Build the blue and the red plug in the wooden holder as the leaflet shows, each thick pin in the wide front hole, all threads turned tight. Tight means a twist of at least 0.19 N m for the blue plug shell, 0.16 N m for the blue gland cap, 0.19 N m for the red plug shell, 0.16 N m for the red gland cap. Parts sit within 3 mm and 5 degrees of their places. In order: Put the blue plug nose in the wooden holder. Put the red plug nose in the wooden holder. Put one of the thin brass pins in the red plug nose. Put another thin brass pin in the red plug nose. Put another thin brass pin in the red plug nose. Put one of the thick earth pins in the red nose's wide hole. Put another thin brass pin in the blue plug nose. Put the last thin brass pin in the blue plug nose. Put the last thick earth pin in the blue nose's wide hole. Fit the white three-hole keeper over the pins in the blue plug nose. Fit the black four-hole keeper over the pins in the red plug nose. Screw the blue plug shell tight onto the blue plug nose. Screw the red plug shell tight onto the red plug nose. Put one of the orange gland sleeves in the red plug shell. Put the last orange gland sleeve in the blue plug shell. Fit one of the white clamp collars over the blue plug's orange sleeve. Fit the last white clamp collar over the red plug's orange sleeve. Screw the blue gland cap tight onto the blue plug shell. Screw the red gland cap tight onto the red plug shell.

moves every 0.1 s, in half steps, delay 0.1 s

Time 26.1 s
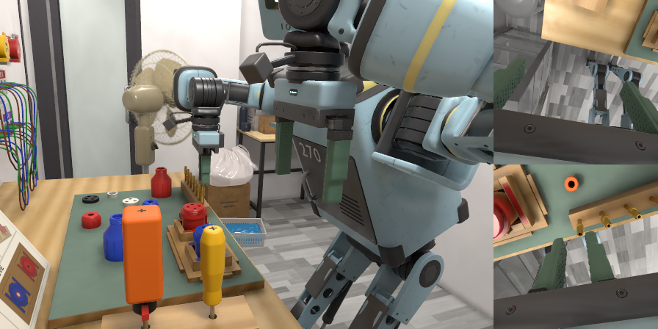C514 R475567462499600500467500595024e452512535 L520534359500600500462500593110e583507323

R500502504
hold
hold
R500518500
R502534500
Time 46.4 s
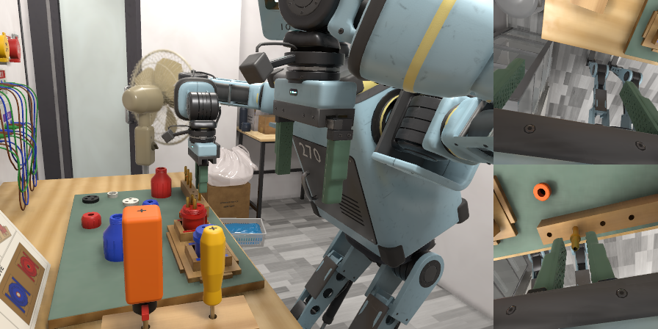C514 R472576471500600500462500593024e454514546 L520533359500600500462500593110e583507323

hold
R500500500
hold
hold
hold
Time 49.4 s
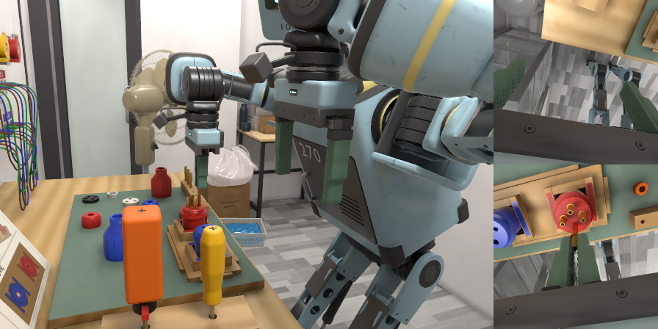C514 R477564434500600500462500593006e453505507 L520534359500600500462500593110e583507323

R500548500
R500532500
R500518500
R500504500
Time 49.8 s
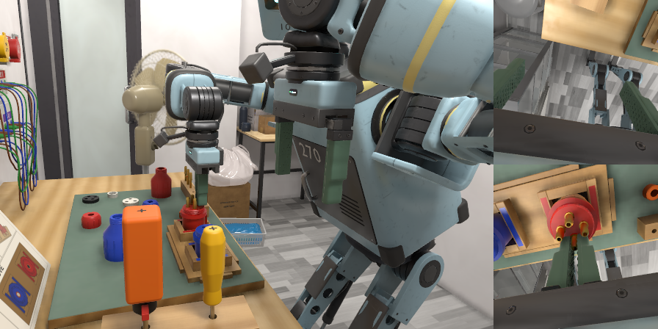C514 R477571434500600500462500593006e453509507 L520533359500600500462500593110e583507323

R500502500
hold
R500502500500500500510
R500502500500500500507
hold
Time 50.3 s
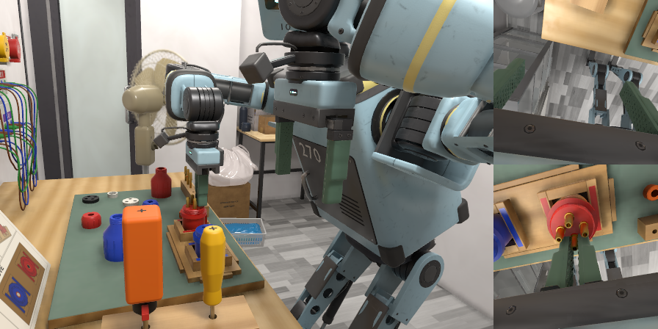C514 R477571434499600500462500593016e453509507 L520534359500600500462500593110e583507323

hold
hold
hold
R500478500
R500456502
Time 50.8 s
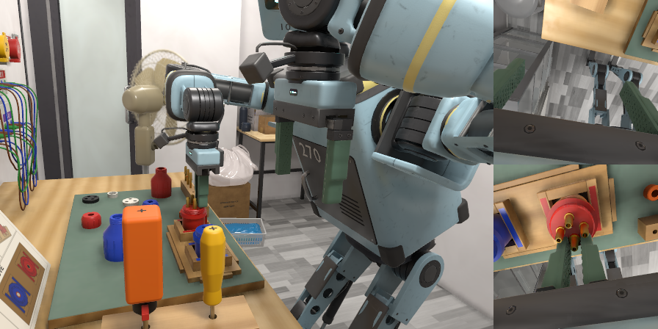C514 R477570434500600500462500593013e453508507 L520534359500600500462500593110e583507323

R495444516
R489444536500500500511e500466542
R481466575e497476576
R474494607e497496610
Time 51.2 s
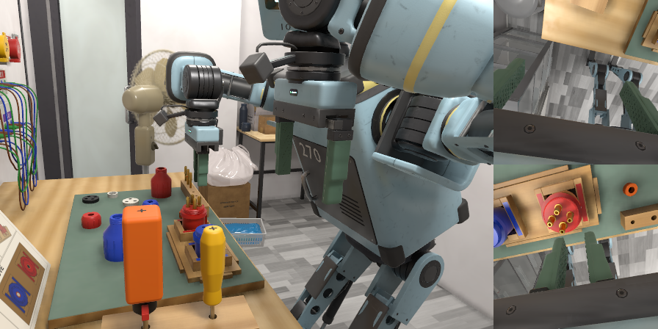C514 R474559443499600500462500593024e453502517 L520534358500600500462500593110e583507323

R471508623
R469510627
R471512623
R471514621e539518628
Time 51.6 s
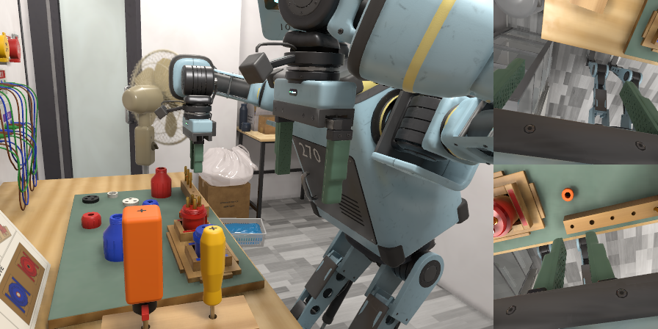C514 R469561467499600499462500593024e454505539 L520534359500600500462500593110e583507323

R471520617
R472524609
R481526581
R490522546
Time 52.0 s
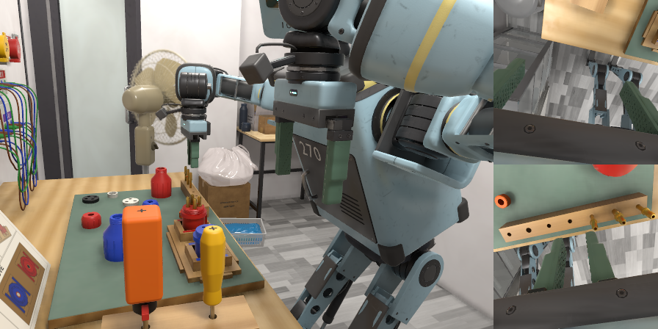C514 R463566493500600500462500593024e466512570 L520534359500600500462500593110e583506323

R495514518
R498506504
hold
hold
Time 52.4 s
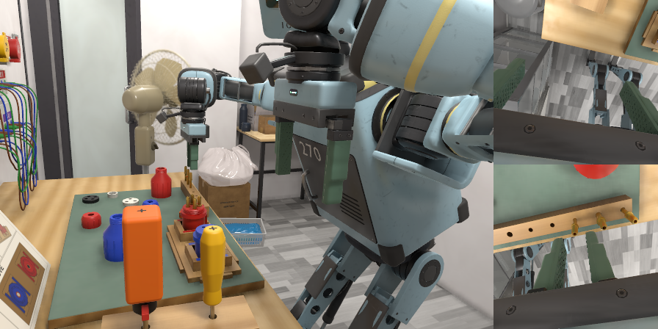C514 R462568496500600500462500593024e468513572 L520534359500600500462500593110e583506323

R500516500
R498534500
R500536500
R500530500
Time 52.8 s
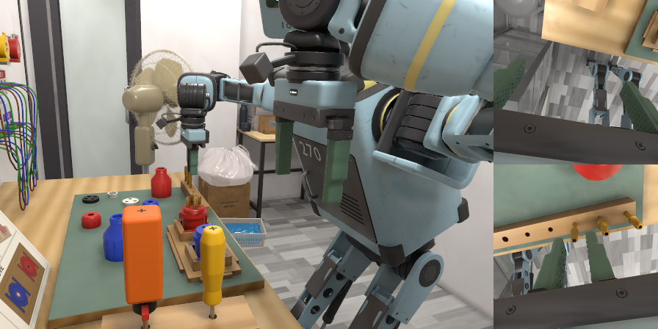C514 R462574496500600500462500593024e468515572 L520534359500600500462500593110e583506323

R500518500
hold
hold
R500500500500500500476
hold
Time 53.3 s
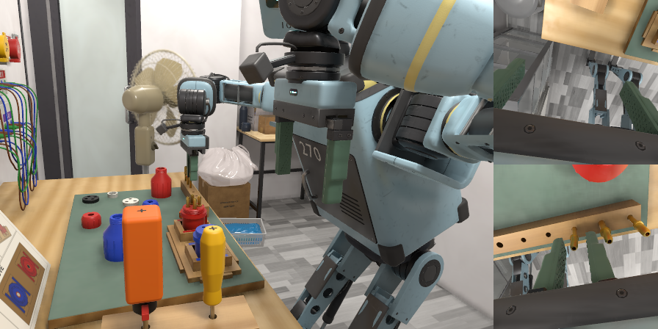C514 R462576496500600500462500593024e468516572 L520534359500600500462500593110e583506323

hold
hold
hold
hold
R500478500
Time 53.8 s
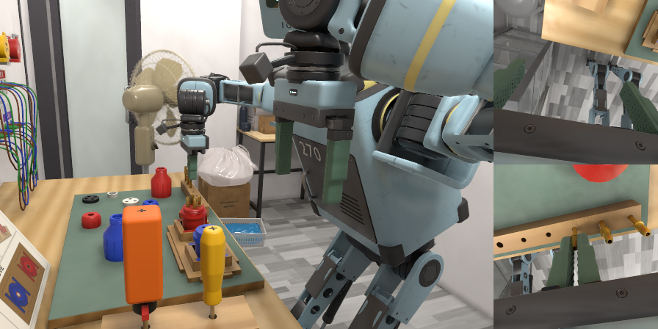C514 R462576496500600500462500593006e468516572 L520534359500600500462500593110e583506323

R500452500
R500432500e502468500
R502420492e498460494
R510426458
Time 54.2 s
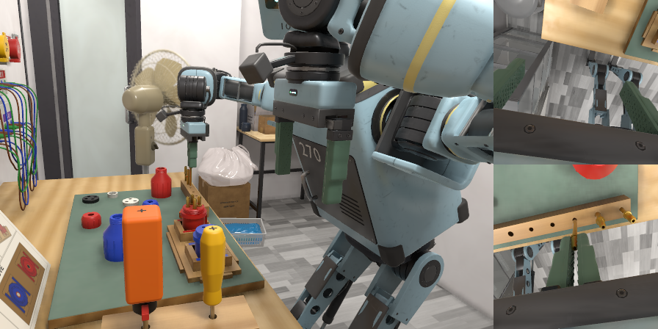C514 R462565496500600500462500593006e468512572 L520534359500600500462500593110e583507323

R519440417
R526460391
R527470381e455458376
R529478379
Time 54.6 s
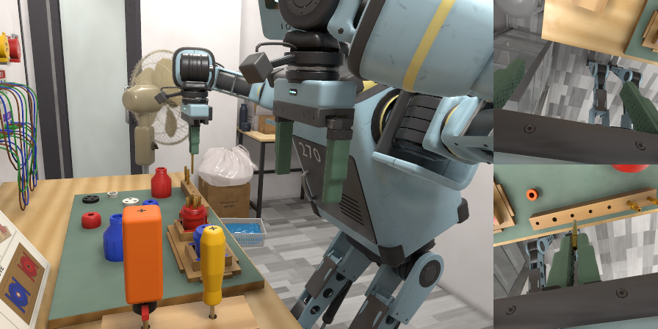C514 R467552474500600501462499593006e457501549 L520534359500600500462500593110e583507323

R531482379
R531488379e487478370
R529492377e499480370
R531494375e509484372
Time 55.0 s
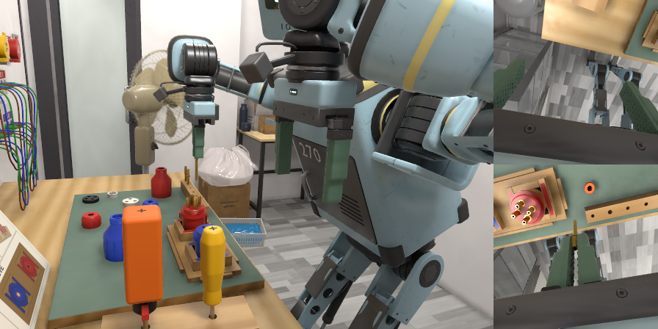C514 R473549450500600501462499593006e454497527 L520533359500600500462500593110e583507323

R531498377
R529502379
R529506379
R527516383
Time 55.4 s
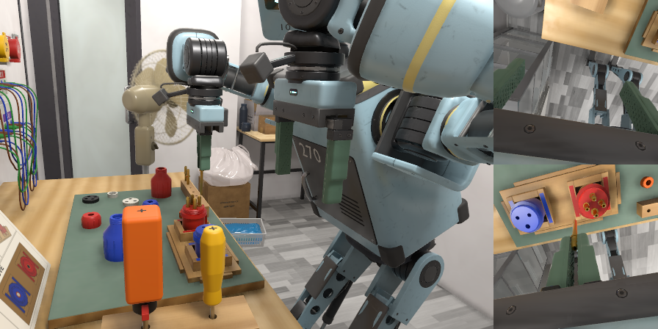C514 R480549423500600501462499593006e458495499 L520533359500600500462500593110e583507323

R524526395
R515532427
R506532462
R499522486
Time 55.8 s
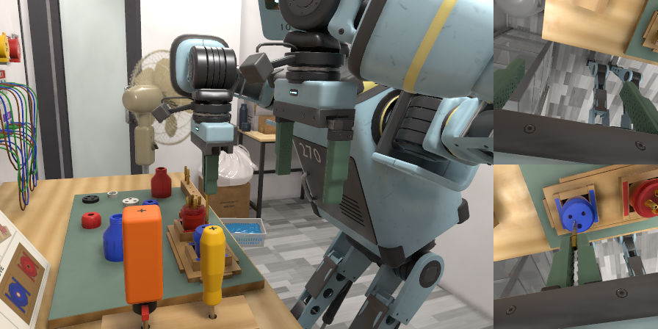C514 R485554403500600501462499593006e466499478 L520534358500600500462500593110e583507323

hold
hold
hold
R500506500e502496498
R500514502
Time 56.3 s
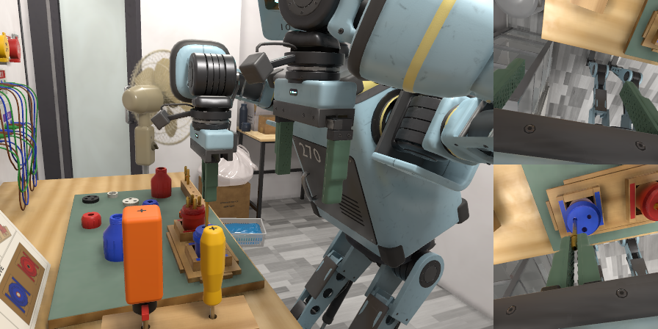C514 R485556402499600500462500593006e467501477 L520534359500600500462500593110e583507323

R500524502
R500536500
R500546500
R500552500
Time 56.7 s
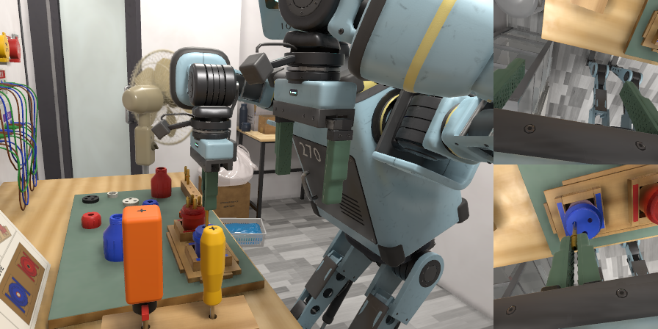C514 R485561402499600500462500593006e466503476 L520534359500600500462500593110e583507323

R500546500
R500532500
R500516500
hold
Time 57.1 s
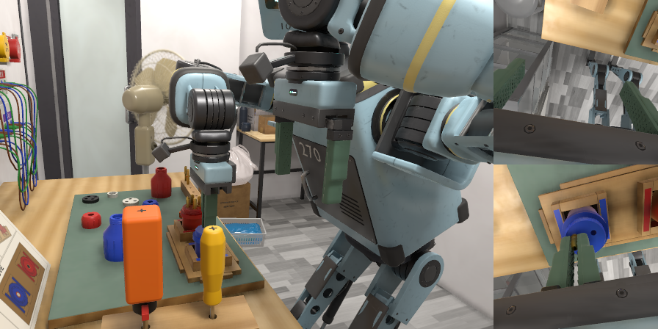C514 R485571402500600500462500593006e465508476 L520534359500600500462500593110e583507323

hold
R500502500500500500510
R500502500500500500507
R500502500
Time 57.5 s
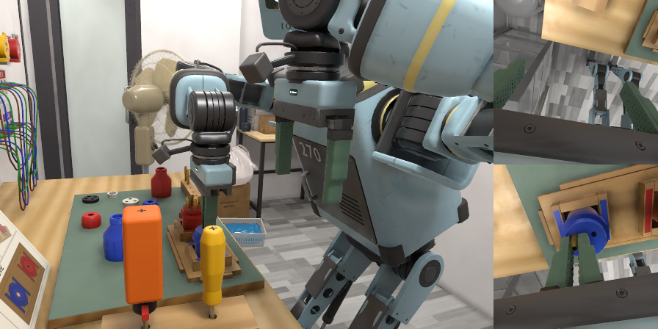C514 R485571402499600500462500593016e465508476 L520534359500600500462500593110e583507323

hold
hold
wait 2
R500478500500500500511
R500456502
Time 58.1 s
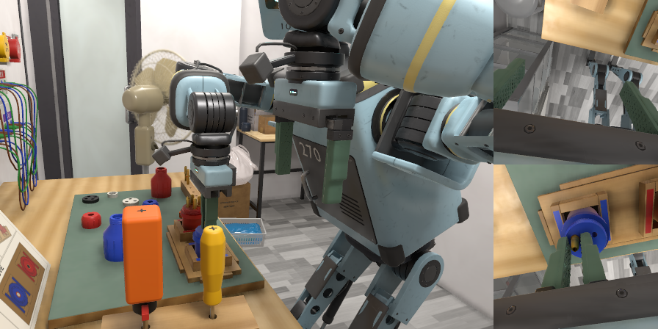C514 R485572402499600500462500593013e465508476 L520534359500600500462500593110e583507323

R496444512
R493444528
R481464565
R472488599e458482592
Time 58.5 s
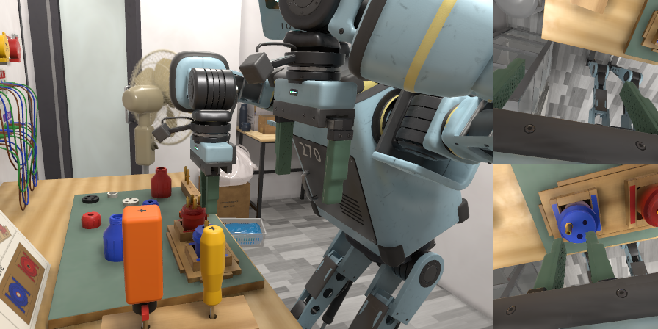C514 R484560405499600500462500593024e464502479 L520534359500600500462500593110e583507323

R467500617e456488610
R469504619e463498616
R469506619e473502615
R469504617e481504621
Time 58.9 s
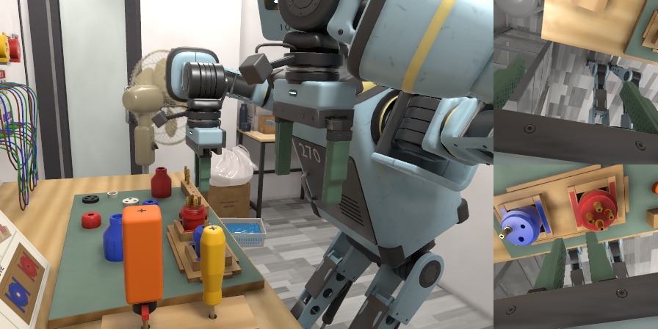C514 R477559429499600500462500593024e455500502 L520534359500600500462500593110e583507323

R469506619e491504622
R469508619
R467506619
R467508619
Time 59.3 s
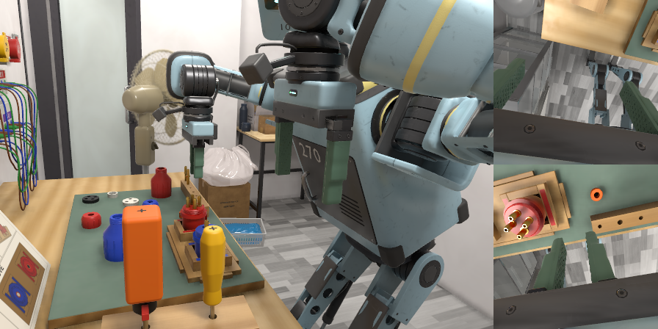C514 R470561458499600499462500593024e454502537 L520534359500600500462500593110e583507323

R469508619e533516625
R469510617e545516620
R469510617e557524620
R467512617e565528611
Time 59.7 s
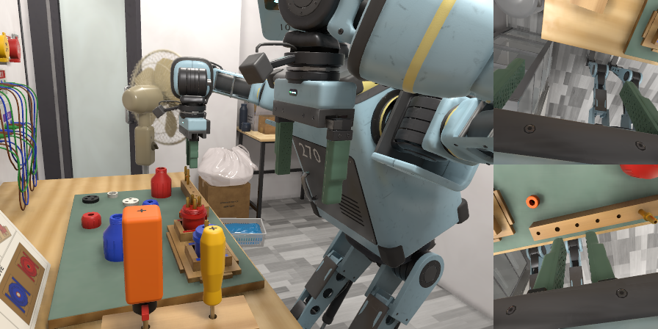C514 R464562481500600500462500593024e460506558 L520534359500600500462500593110e583507323

R469514611
R472518601
R481520575
R488518547
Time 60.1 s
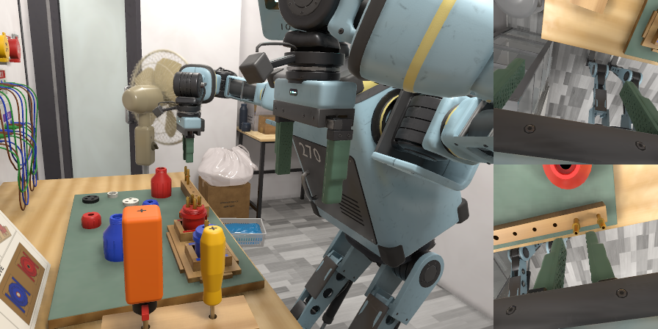C514 R457566508500600499462501593024e478514583 L520533359500600500462500593110e583507323

R495510520
hold
hold
R498518498
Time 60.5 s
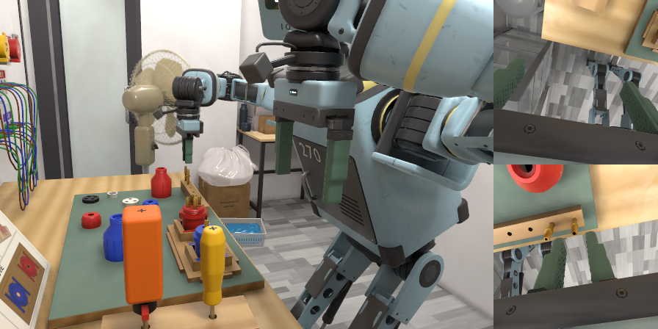C514 R456568512500600500462500593024e480515585 L520534359500600500462500593110e583507323

R498534498
R500538500
R500530500
R500518500
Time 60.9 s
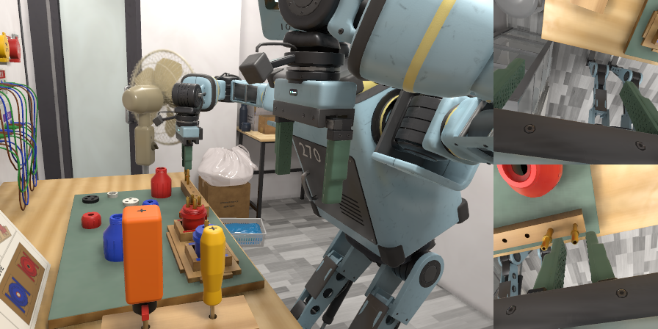C514 R455574512500600500462500593024e479516585 L520534359500600500462500593110e583507323

R500506500
hold
R500500500500500500476
hold
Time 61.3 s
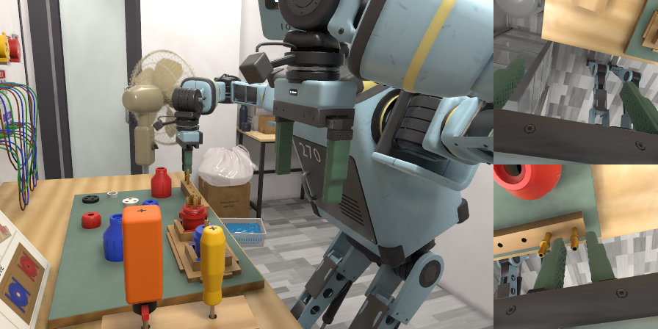C514 R455576512500600500462500593024e479517585 L520534359500600500462500593110e583507323

hold
hold
hold
hold
R500476500
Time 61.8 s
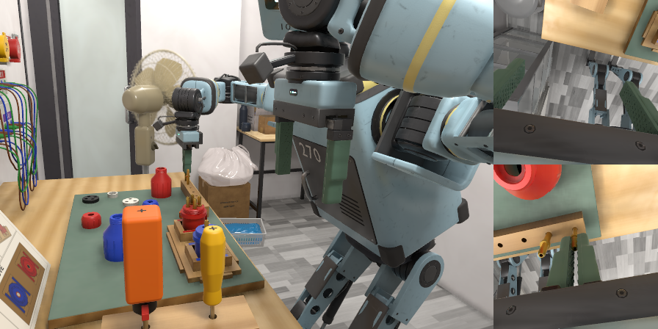C514 R455576512500600500462500593006e479517585 L520534359500600500462500593110e583507323

R500450500
R500428498
R502412492e492468492
R507402470e475454471 Le502496502
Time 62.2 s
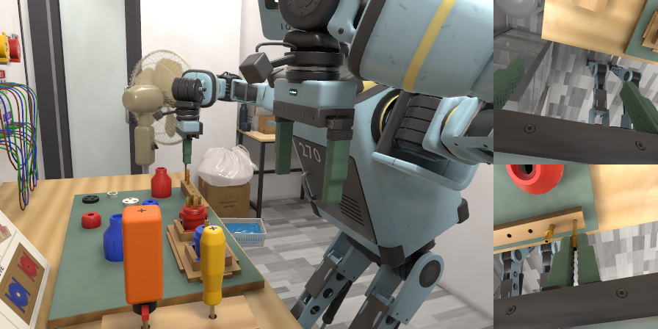C514 R455566512499600500462500593006e479515585 L520534359500600500462500593110e583507323

R514402441
R522420411
R528442391
R531464379e439448388
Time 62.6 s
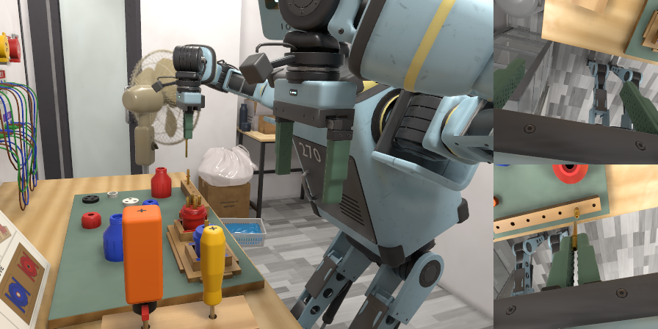C514 R458546500499600500462500593006e471504574 L520533359500600500462500593110e583506323

R531480377e451450386
R533492377e461456377
R533500375
R533506373
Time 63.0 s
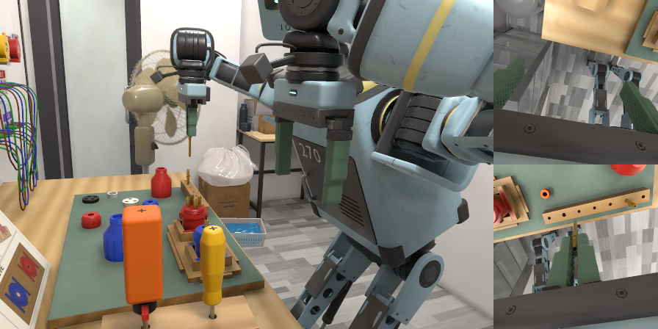C514 R466540469500600501462499593006e458492541 L520533359500600500462500593110e583506323

R533512373e487486366
R531518375e497490372
R531522377e505500376
R531526379e513508377
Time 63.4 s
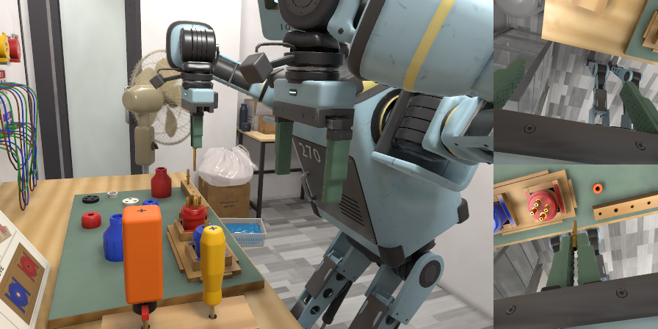C514 R474543442500600501462499593006e457490512 L520534359500600500462500593110e583506323

R529532379e521516379
R527538385e527522387
R526544395e532526397
R517542425
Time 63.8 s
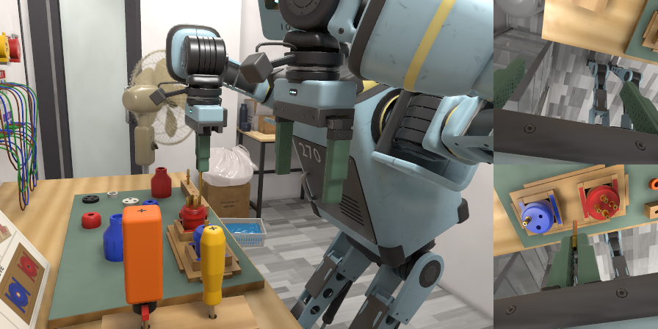C514 R480549419500600501462499593006e461492492 L520534359500600500462500593110e583506323

R508534456
R501520482
R498506496500500500500
hold
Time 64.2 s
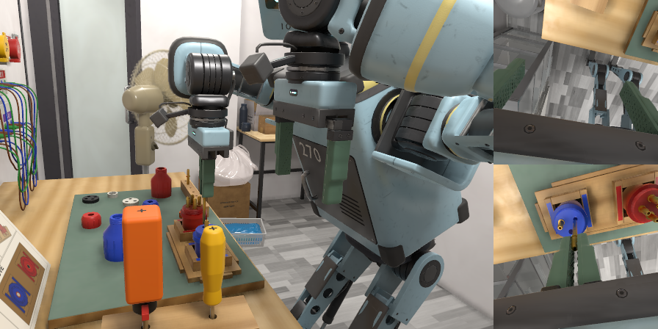C514 R483556407500600500462500593006e465497481 L520534359500600500462500593110e583506323

hold
hold
hold
R498500500
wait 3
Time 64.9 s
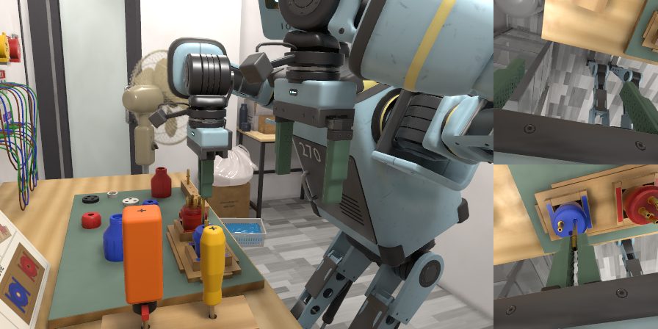C514 R482556407500600501462499593006e465497481 L520534359500600500462500593110e583506323

R500508502
R500516502
R500524502
R500532500
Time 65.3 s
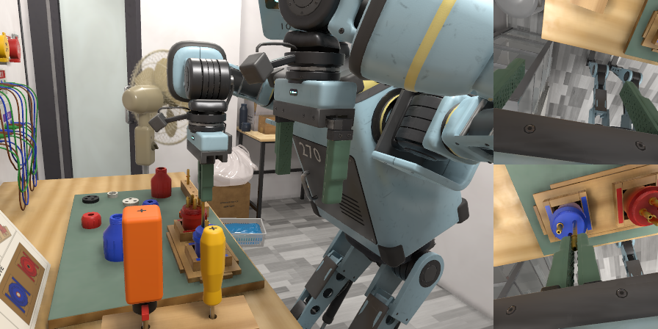C514 R482558407500600500463499593006e464498481 L520534359500600500462500593110e583506323

R500546500
R502554500
R502546500
R500532500
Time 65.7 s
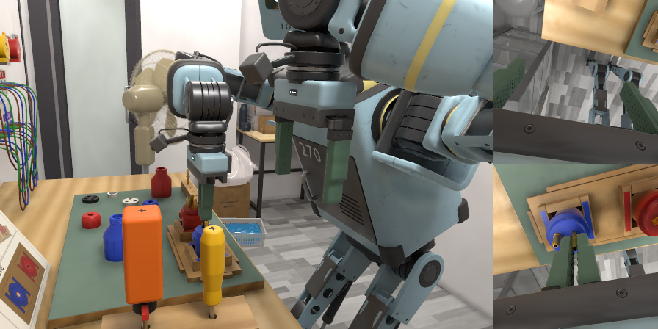C514 R482569407500600501462499593006e464503481 L520534359500600500462500593110e583506323

R500514500
R500504500
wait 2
R500504500500500500510
R500504500500500500507
